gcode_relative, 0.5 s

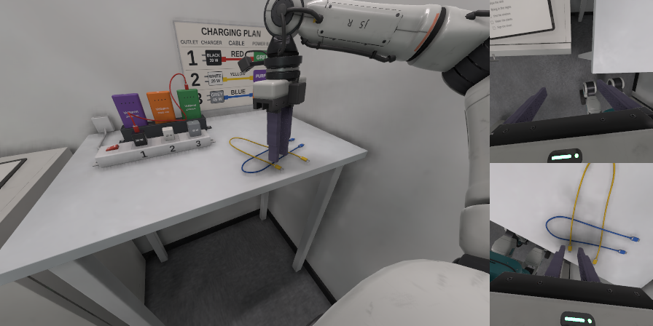R 398 -304 42, -8 -3 -100, 28 -96 0, 32. L 400 280 94, 0 0 -100, 0 -100 0, 128. Base. Head -32 34. Camera 145 -47 249, 70 -44 -56, -53 -85 0

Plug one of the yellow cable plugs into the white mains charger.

T1 G91 G1 X-0.1 Y3.4 Z-20.5 A0.9 B-3.1 C4.3 S22.0
